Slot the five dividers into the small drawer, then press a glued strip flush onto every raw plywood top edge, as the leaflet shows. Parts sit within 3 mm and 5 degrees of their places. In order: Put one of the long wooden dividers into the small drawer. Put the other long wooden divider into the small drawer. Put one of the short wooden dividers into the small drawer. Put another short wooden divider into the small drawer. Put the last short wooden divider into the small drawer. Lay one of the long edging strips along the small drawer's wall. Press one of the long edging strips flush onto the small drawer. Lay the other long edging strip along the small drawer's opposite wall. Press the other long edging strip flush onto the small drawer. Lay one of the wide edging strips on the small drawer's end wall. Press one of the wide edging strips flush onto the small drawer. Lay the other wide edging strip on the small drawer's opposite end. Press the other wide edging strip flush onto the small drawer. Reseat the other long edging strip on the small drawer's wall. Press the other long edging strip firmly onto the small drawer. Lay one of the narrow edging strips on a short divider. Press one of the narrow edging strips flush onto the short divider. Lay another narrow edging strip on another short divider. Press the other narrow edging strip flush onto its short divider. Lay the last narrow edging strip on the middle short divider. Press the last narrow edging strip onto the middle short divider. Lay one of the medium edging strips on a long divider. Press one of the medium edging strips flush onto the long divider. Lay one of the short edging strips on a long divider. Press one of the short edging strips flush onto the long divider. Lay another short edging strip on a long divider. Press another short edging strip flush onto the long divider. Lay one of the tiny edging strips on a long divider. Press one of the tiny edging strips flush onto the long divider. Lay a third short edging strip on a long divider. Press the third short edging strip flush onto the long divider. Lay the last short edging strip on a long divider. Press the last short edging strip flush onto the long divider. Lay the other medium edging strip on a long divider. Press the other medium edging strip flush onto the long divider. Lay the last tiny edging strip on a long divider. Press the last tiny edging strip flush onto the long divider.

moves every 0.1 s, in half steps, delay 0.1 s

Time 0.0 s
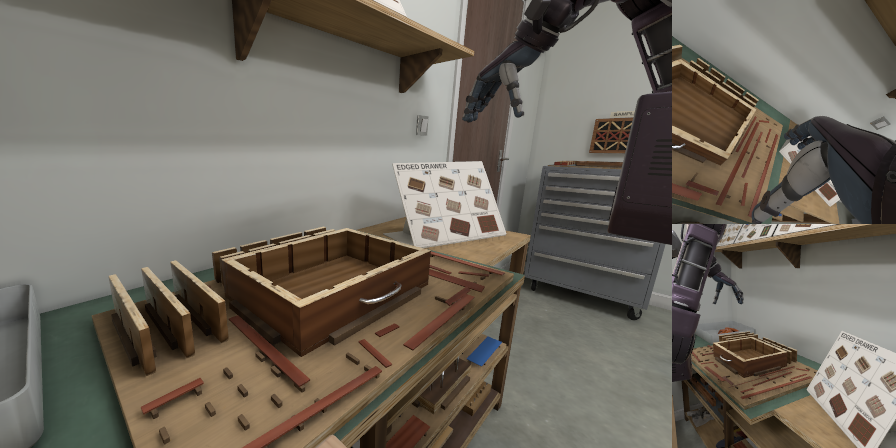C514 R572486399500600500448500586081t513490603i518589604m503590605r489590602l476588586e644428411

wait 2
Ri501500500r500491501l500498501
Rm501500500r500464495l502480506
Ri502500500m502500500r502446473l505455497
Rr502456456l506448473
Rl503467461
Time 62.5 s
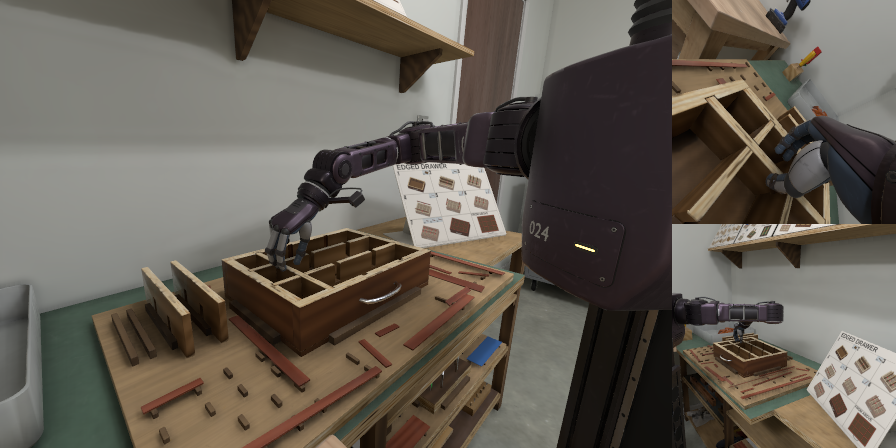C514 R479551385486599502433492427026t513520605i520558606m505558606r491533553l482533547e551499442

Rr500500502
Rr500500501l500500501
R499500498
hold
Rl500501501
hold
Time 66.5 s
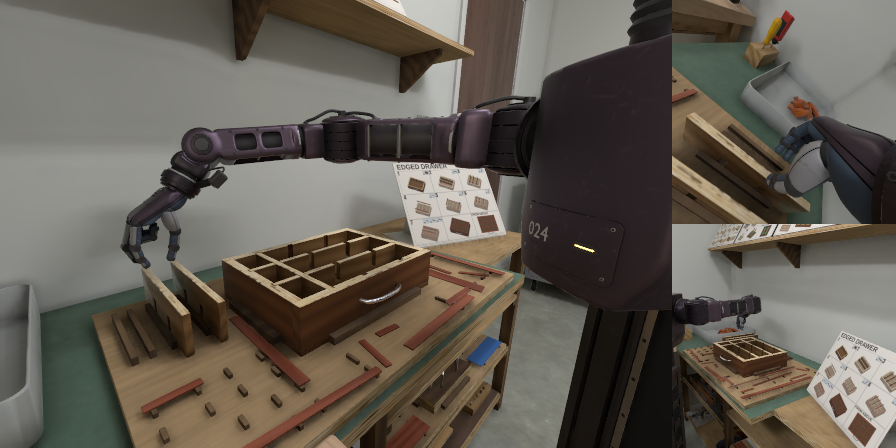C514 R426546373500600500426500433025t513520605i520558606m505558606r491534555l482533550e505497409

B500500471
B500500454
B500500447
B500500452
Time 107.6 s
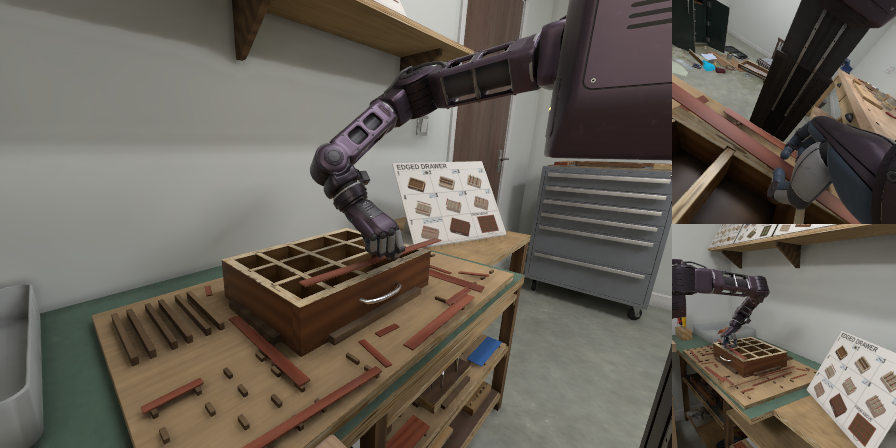C514 R522551382516597515570499429008t514523591i515549593m505538553r491535547l482535542e541473421

R490506483e481508477
hold
hold
hold
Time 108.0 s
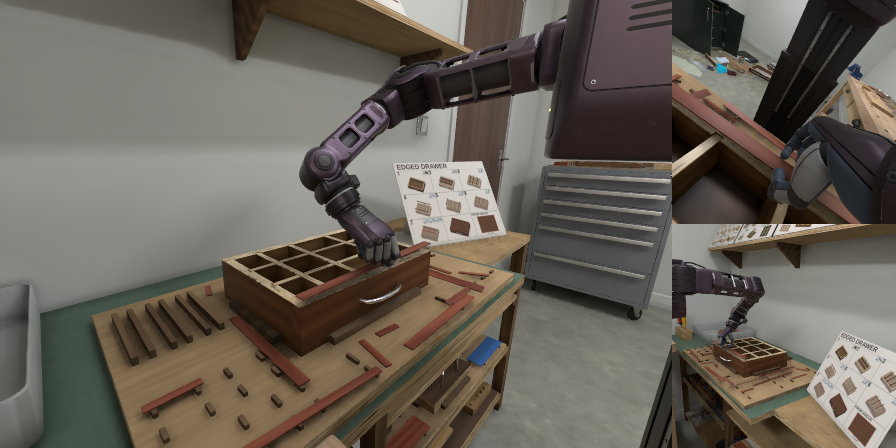C514 R520552380516597516573499432008t514523591i515549593m505538553r491535547l482535542e538474418

hold
R500506500501502502500
R498510501501504502500
R498510501501504502500
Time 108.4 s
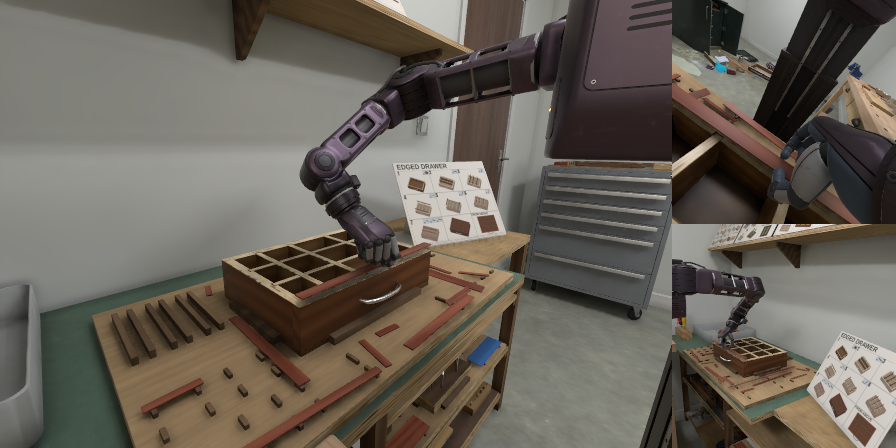C514 R520553380515597516573500431008t514523591i515549593m505538553r491535547l482535542e539474418

Rt499502498i502492495r500501500
hold
R500498497
hold
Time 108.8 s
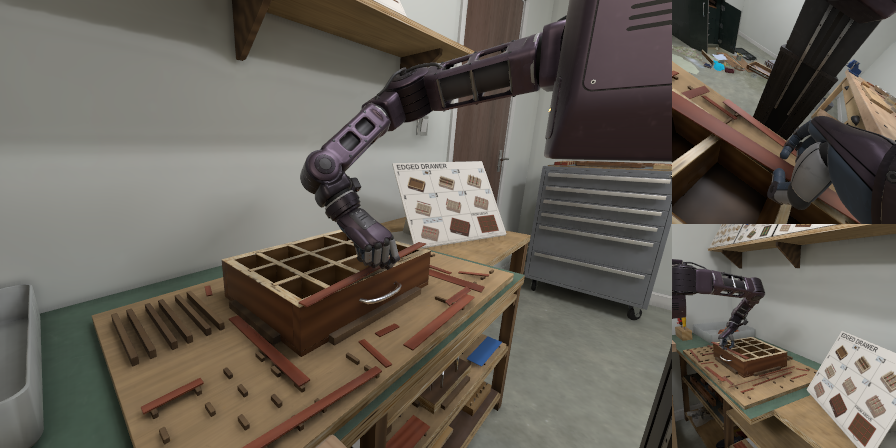C514 R520554380515598516572500430008t513522592i516548592m505538553r492536547l482535542e539475418

hold
R502498499497504502500
R503500500493506505500
R506500501493508507500
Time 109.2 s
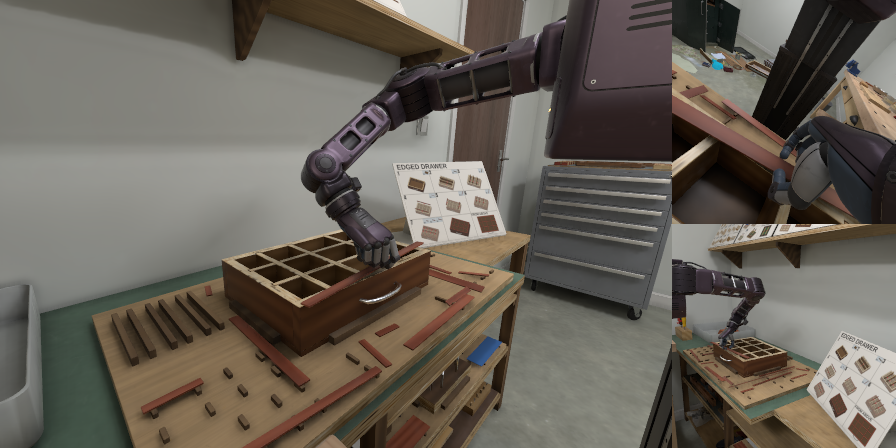C514 R520554380515598514571500429008t513522592i516548592m505538553r492536547l482535542e539475419

R506500501493508507500
R506500501493508507500
R504500502495508506500
hold
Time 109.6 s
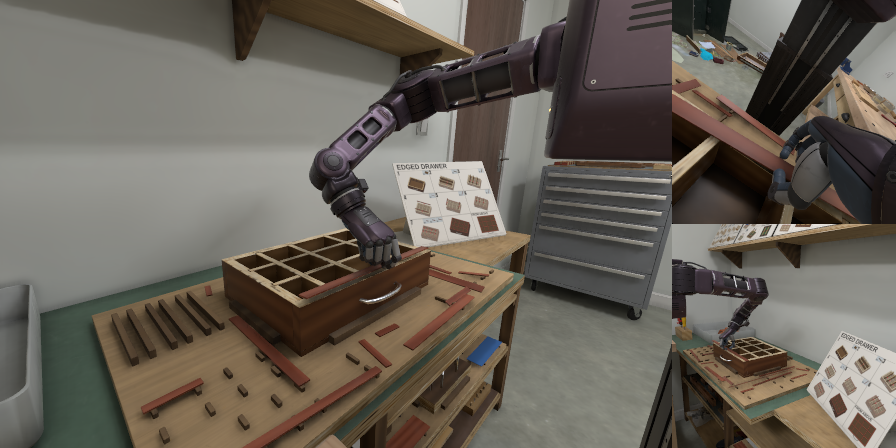C514 R521554381510599509566500425008t513522592i516548592m505538553r492536547l482535542e544475424

R500498497498502501500
hold
hold
Rt500504497i500494497
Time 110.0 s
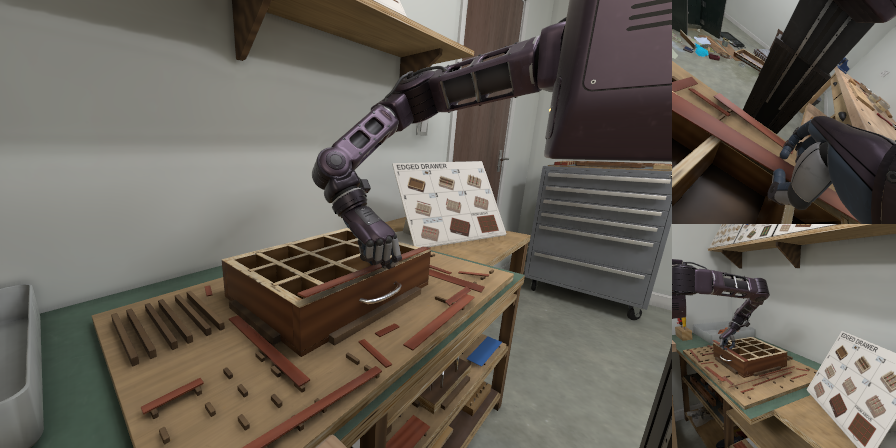C514 R521554381509599508566500424008t513522592i516548592m505538553r492536547l482535542e544475424

hold
hold
R499500496502502499500
R497500495502504496500
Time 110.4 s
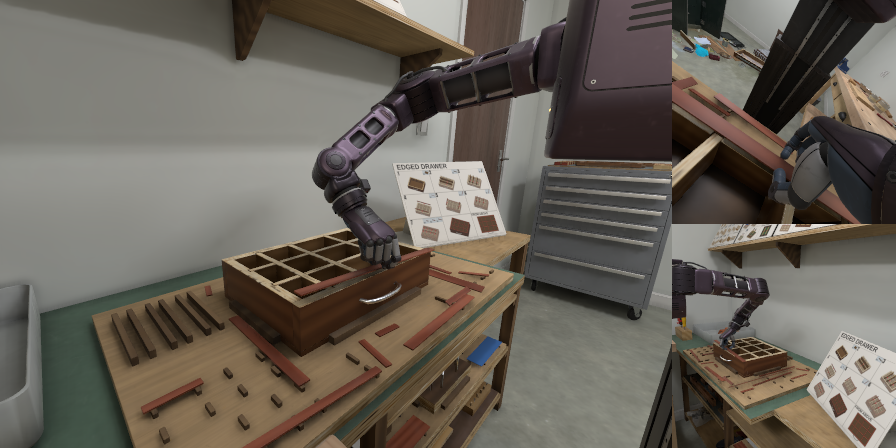C514 R521554381509599508566500424008t513523591i515549593m505538553r492536547l482535542e544475424

R495500493504504495500
R495500493
R497500495503502498500
hold
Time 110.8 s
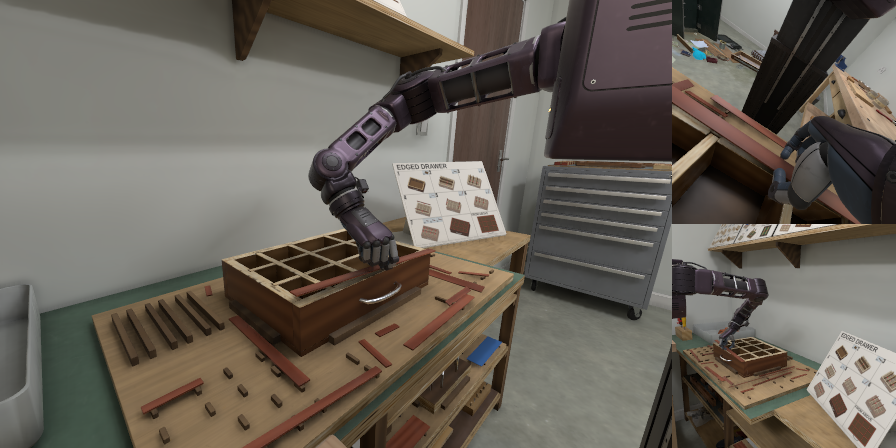C514 R520554380512599509564499423008t513523591i515549593m505538553r492536547l482535542e543476423

hold
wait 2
R500498497502496499500
R500498497503494498500
R500496497503492498500
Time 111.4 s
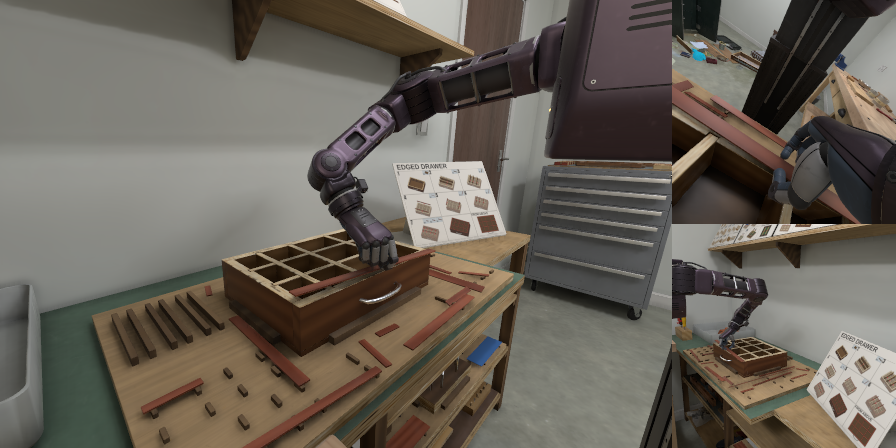C514 R520554380513599510565499424008t513523591i515549593m505538553r492536547l482535542e542476422

R500496497503492498500
hold
R499500498502498499500
hold
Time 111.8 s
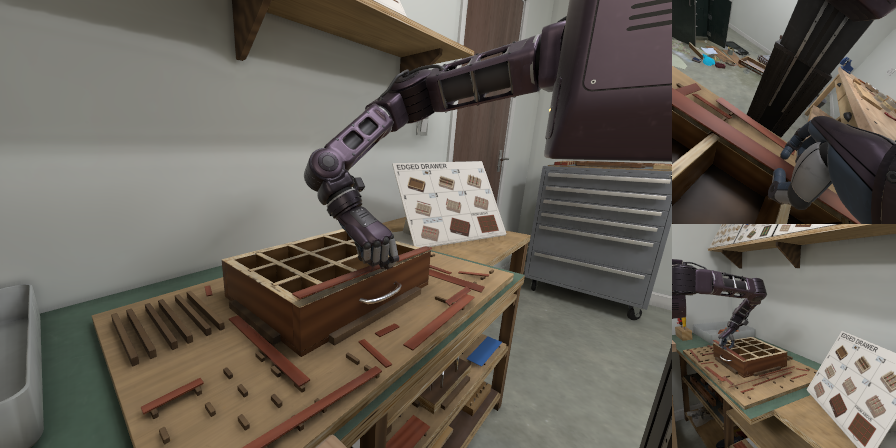C514 R520554380514598513568500426008t513523591i515549593m505538553r492536547l482535542e541475421

hold
hold
R502504499502500499500
R503508500505498497500e494500492
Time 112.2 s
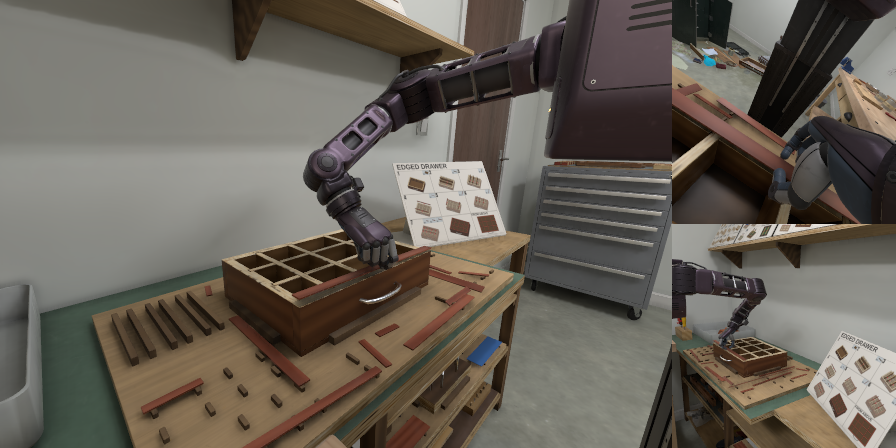C514 R520554380514598513568500426008t513523591i515549593m505538553r492536547l482535542e541476420

R502508499e493500490
R500506497502500499500e497502495
R500508497e498504497
R502508499
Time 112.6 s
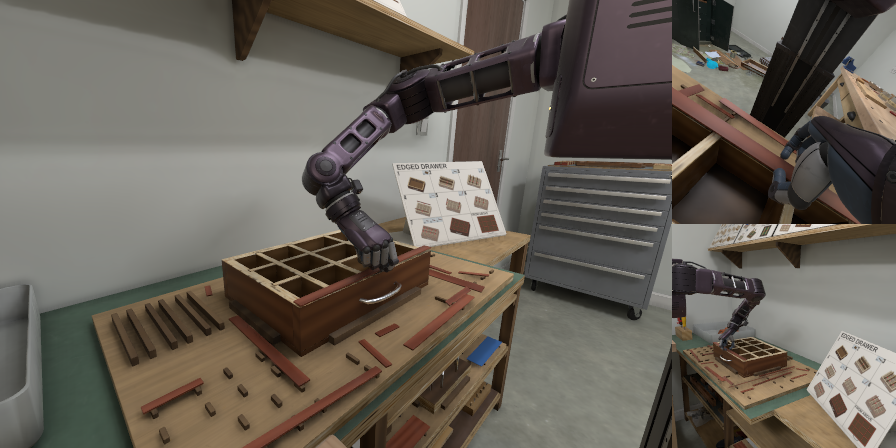C514 R520555380516598515568500427008t513523591i515549593m505538553r492536547l482535542e540476419

R502506499
R502508499
hold
R502506499t500502498i501494497
R502504499t500501500i500498500
R502500499t500499500i500501500
Rt500496500i500503500
R500498500t499494500i499506500
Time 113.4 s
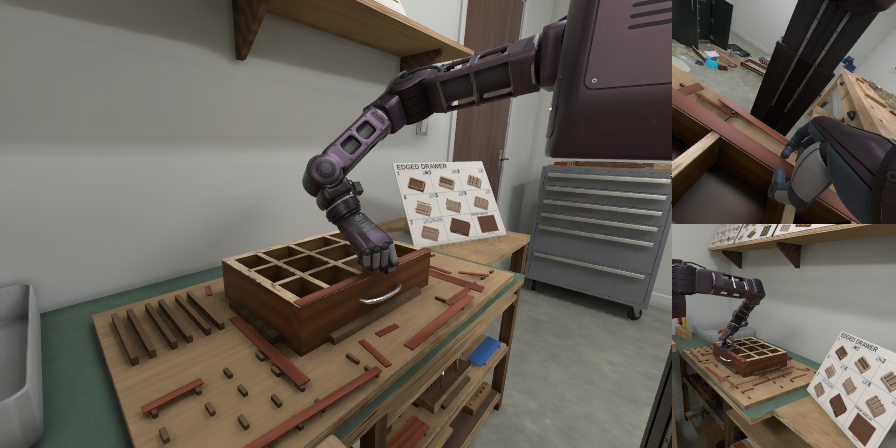C514 R520556380516598515568500427008t513523591i515549592m505538553r492536547l482535542e540476419

R492490503t500494500i499511499m500499504r500498502l500499503
R484484509t500499500m500498506r500497503l500499502
R476486515m500499507r500500504l501498505
R476494517i500501500m500500505r500500503l500499502
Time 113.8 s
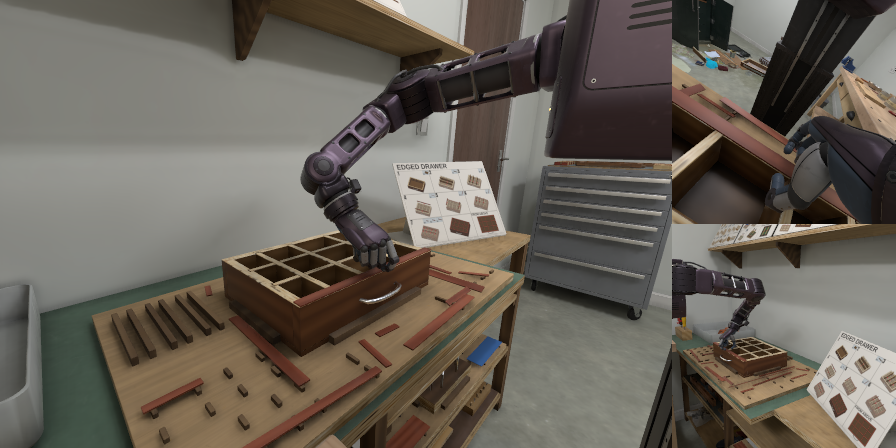C514 R518554381516598515568500427018t513517591i514559591m505536556r492534549l481534544e539476419

R484504512m500501504r500500502l501498503
R492510503r500500502l501499502
R499512498r500500502
R500514497t501500500l500500501
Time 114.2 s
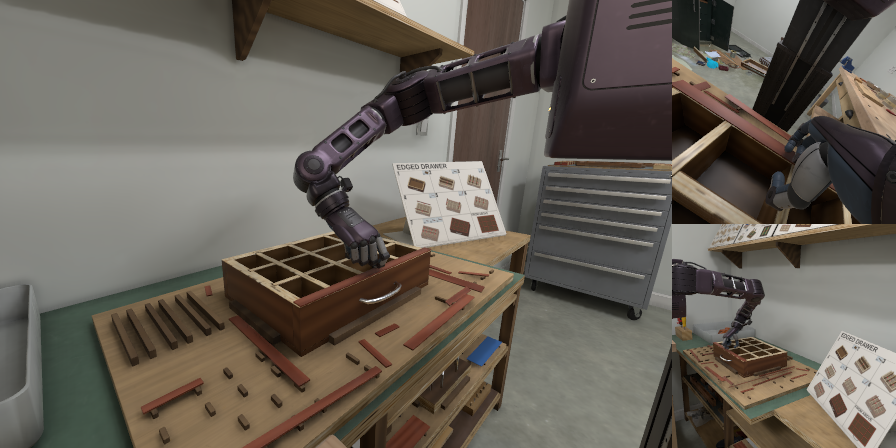C514 R515555384516598515568500427017t513518591i514560591m505537562r492534553l482532548e539477417

R502510499r500500502l500500501
R500508500
R500508500i499501502
Ri499502502r500500501l500501501
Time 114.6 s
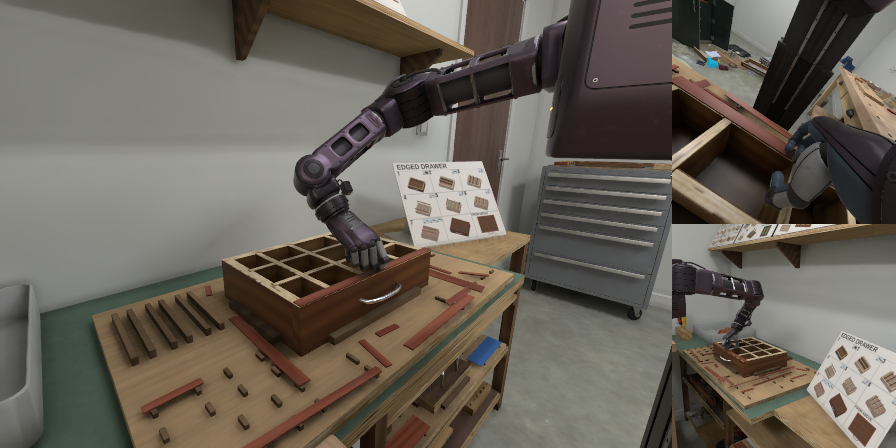C514 R515556384516598514568500427017t514519591i515559590m505537562r492534555l482532549e539478417

Ri499502503
hold
Ri499503504
R501500504t500502499i499501502
R506486513t500505499i500498501m500500498r500500498l500500498
R523478533498500501500t500506498i500496499m500500497e526474536
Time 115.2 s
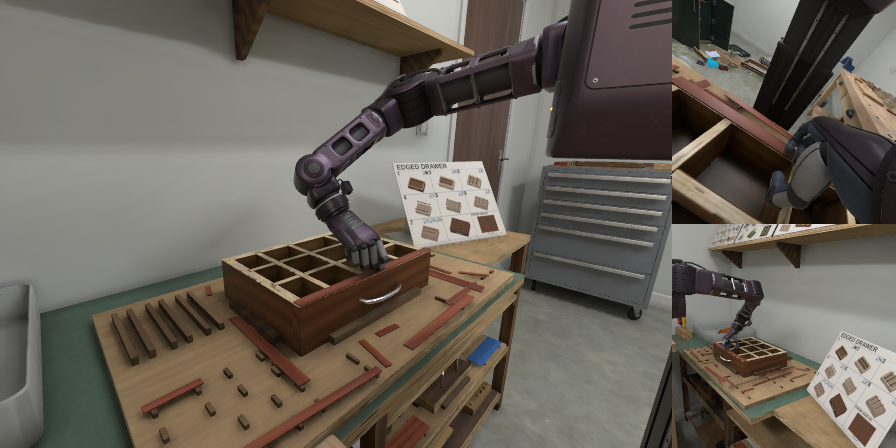C514 R516555385516598514568500427015t514520590i514559591m505537562r492534555l482533550e539478418

R541474557496500505500i501495499r500500498l501500498e545464556
R558480581493500507500t500504499m500500497r500500498l501501498e569468573
R568488596491500509500t500498501i500500501m500500503r500500502l500500502e583472576
R572496601491500509500i499502501r500500502l500500501
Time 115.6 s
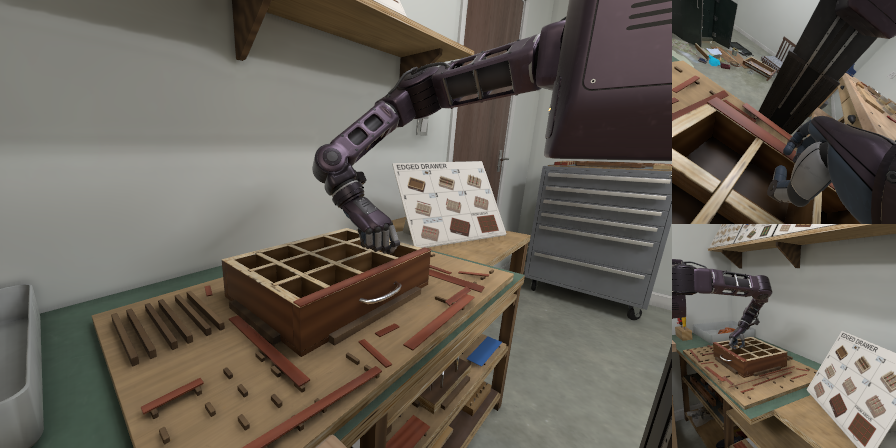C514 R526551400511599510568500427008t514525589i515555590m505537559r492534553l482533548e552471431

R572498601493500507500
R572500601493500507500r500500501l500500501e593490552
R572500601493500507500e595490543
R571510599493500507500e588502533
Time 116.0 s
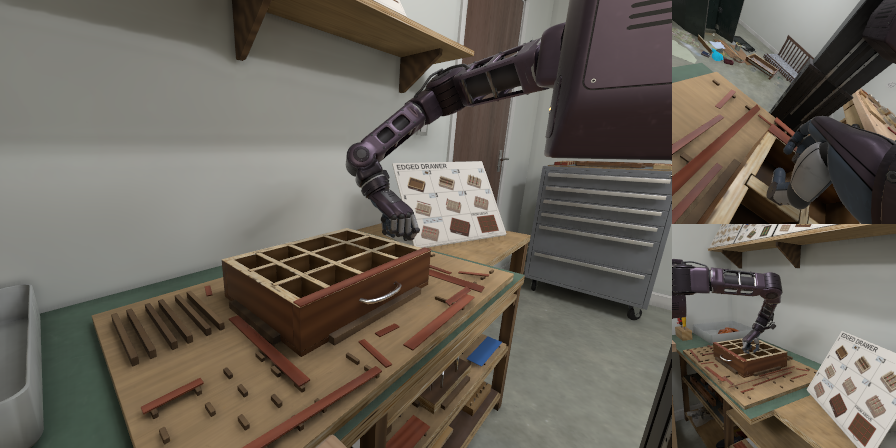C514 R540552420505600504568500427012t514522590i514557591m505537562r492534555l482533550e571469442

R567530595493500507500e575516523
R554552577495500506500e544530510
R536574551498500504500e514544500
R517572524e493546493
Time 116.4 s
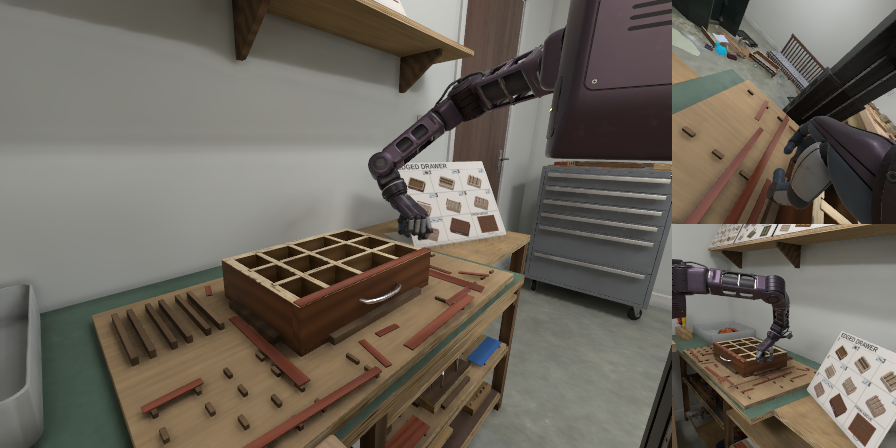C514 R551559435501600500568499427012t514522590i514557591m505537562r492534555l482533550e581472445

R506558508e489538491
R501534502500500500500e490524493
R500514497
hold
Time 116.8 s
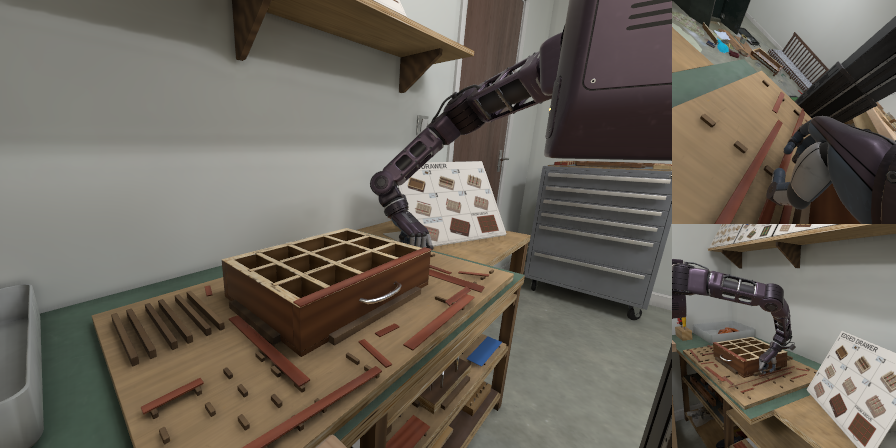C514 R552569438501600499568499427012t514522590i514557591m505537562r492534555l482533550e580480444

hold
R499498498
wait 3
R499510498501500502500
R496520498
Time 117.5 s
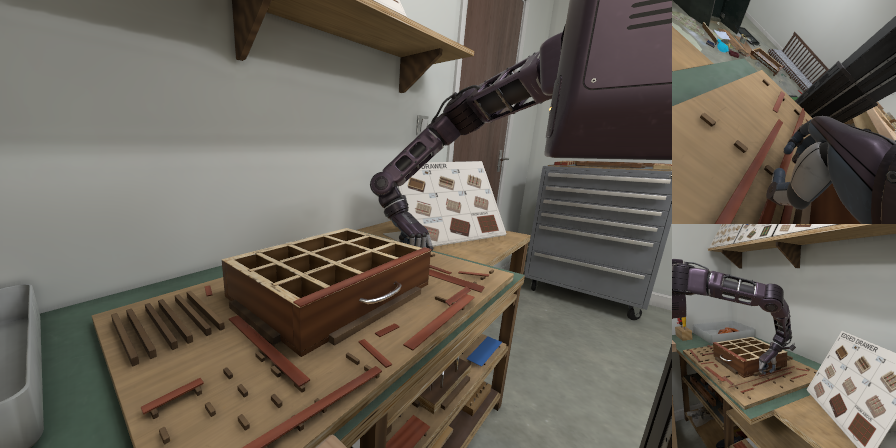C514 R552570437500600500568499427012t514522590i514557591m505537562r492534555l482533550e579480443

R496524498
R499522498
R499514498
R500508497
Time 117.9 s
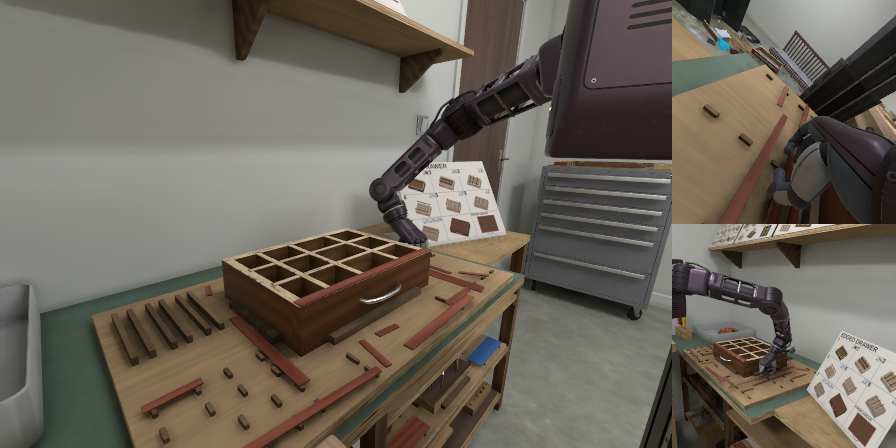C514 R552574438500600500568500427012t514522590i514557591m505537562r492534555l482533550e578484442

R495504493
R489502488
R487500485
R488500486
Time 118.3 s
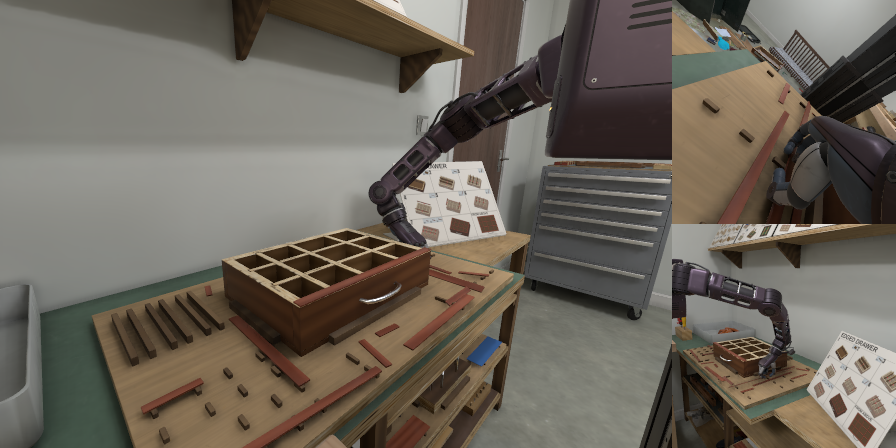C514 R551575437500600500568500427012t514522590i514557591m505537562r492534555l482533550e577484442

R497500495
R504498502
R508488504
R506480501
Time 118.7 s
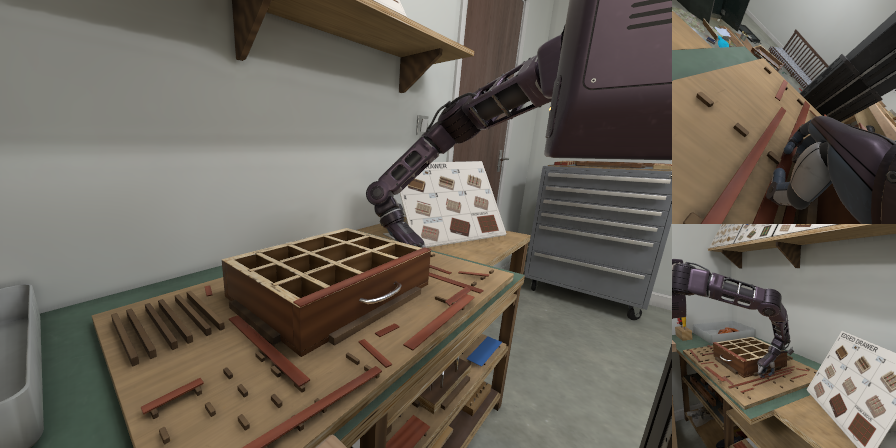C514 R550575436500600500568500427012t514522590i514557591m505537562r492534555l482533550e577484442

R502476499
R499478498
hold
R500494497
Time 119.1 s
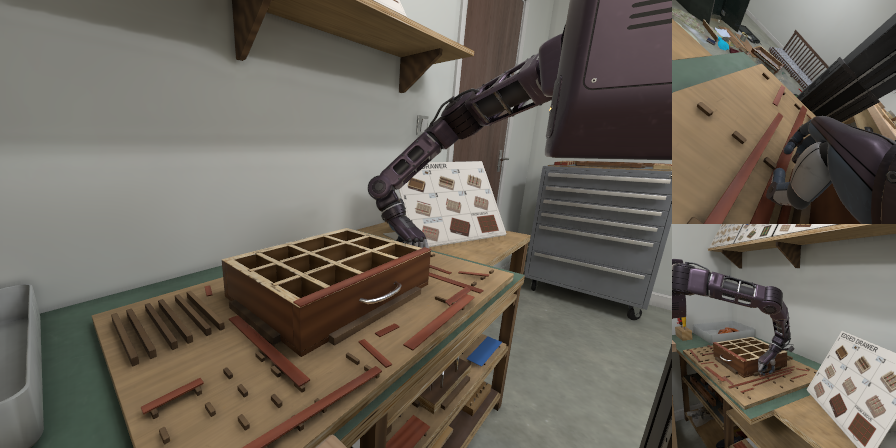C514 R550571436500600500568500427012t514522590i514557591m505537562r492534555l482533550e578482443

hold
hold
hold
R499480498e501482504
R499456498e511464509
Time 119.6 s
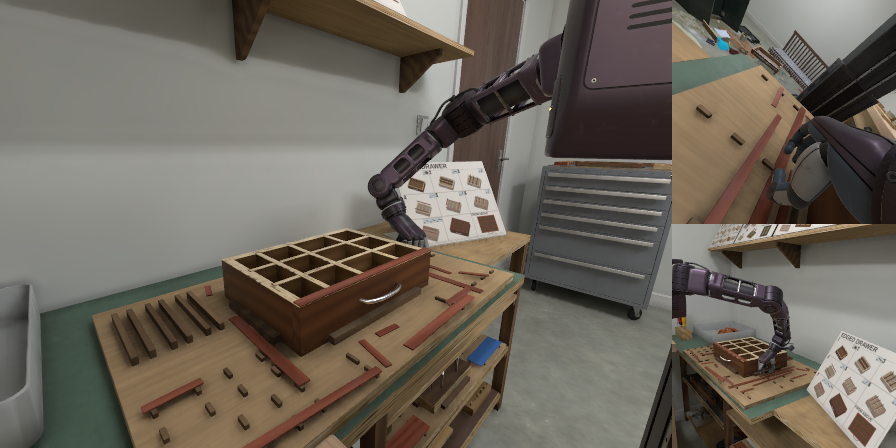C514 R550570436500600500568500427012t514522590i514557591m505537562r492534555l482533550e578480443

R500424497e525446514
R500400497e530438515
R500390497e531426512
R500396497
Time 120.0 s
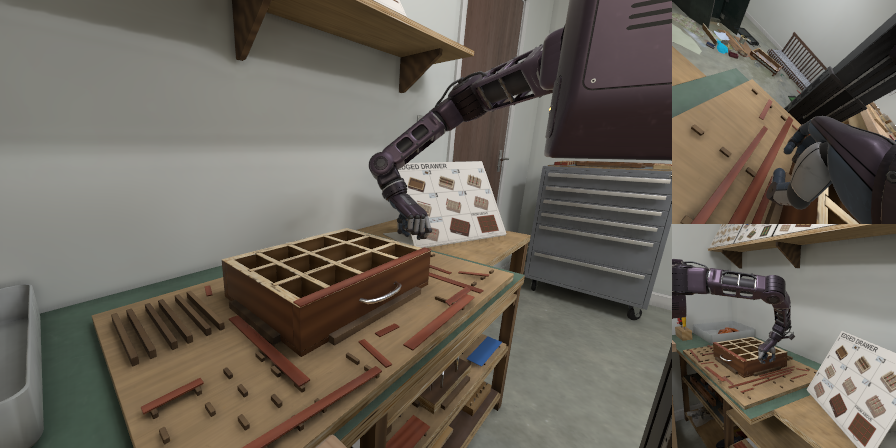C514 R550552436499600500568501427012t514522590i514557591m505537562r492534555l482533550e584468446

R500420497e510432500
R500444497e498446497
R499472498e495468496
hold
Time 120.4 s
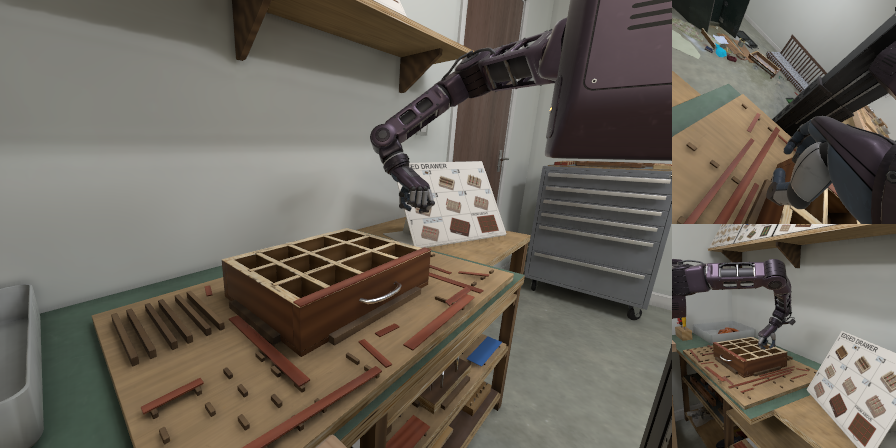C514 R550540436499600500568501427012t514522590i514557591m505537562r492534555l482533550e585459446

hold
hold
R500498497
R500494497
R500482497e500482500
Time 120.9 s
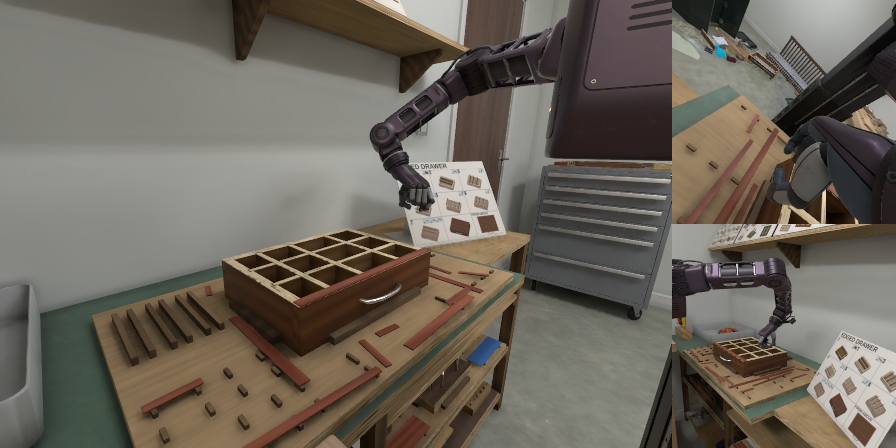C514 R550539436500600500568500427012t514522590i514557591m505537562r492534555l482533550e584457446

R500464497e500464500
R500450497e500452500
R500446497e506454501
R500446497e506454501
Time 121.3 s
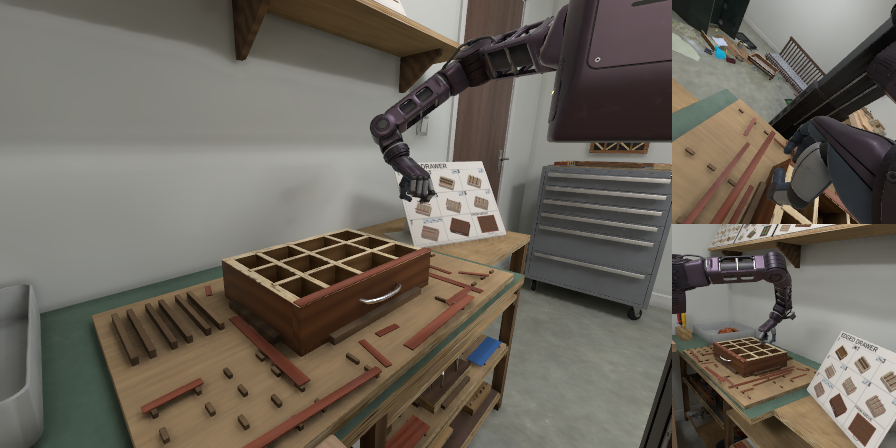C514 R550533436500600500568500427012t514522590i514557591m505537562r492534555l482533550e585451445

R500456497e500458500
R500474497e493466500
Re493486500
hold
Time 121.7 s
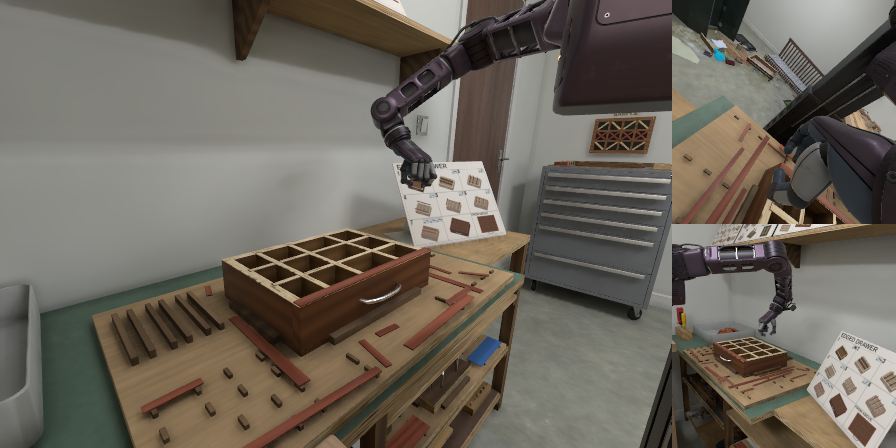C514 R550525436500600500568500427012t514522590i514557591m505537562r492534555l482533550e585443445

hold
hold
hold
hold
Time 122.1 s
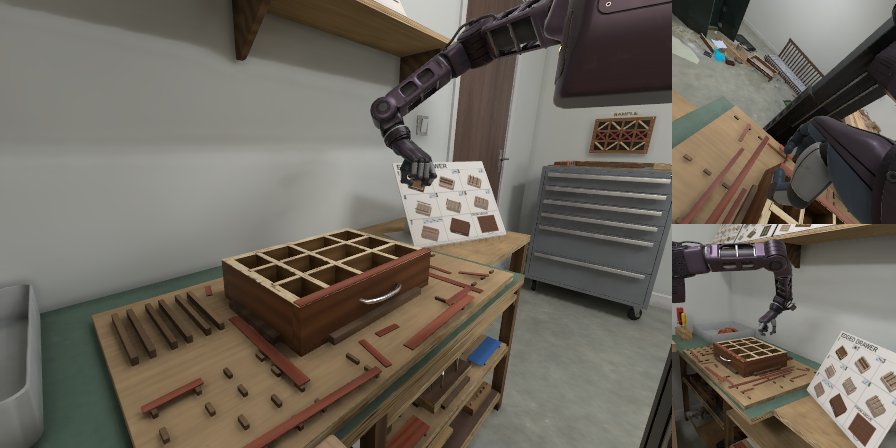C514 R550525436500600500568500427012t514522590i514557591m505537562r492534555l482533550e584442446

R500502493
R504512485500506500500
R507524473497512500500e516530506
R514536458496520501500e533544508
R519546447494526502500e541552510
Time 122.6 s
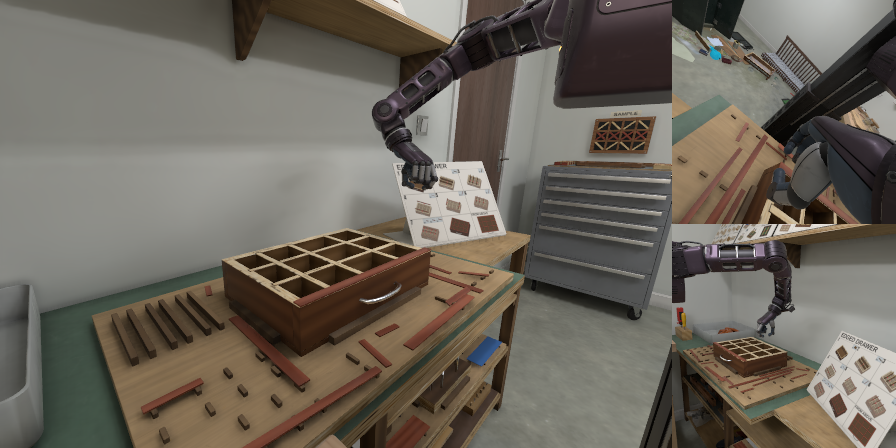C514 R551527434500600499565499424012t514522590i514557591m505537562r492534555l482533550e585445446

R524550437493534500500e548556505
R529548430493544500500e561560503
R532542428493552497500e575562498
R536536430494558495500e587562492
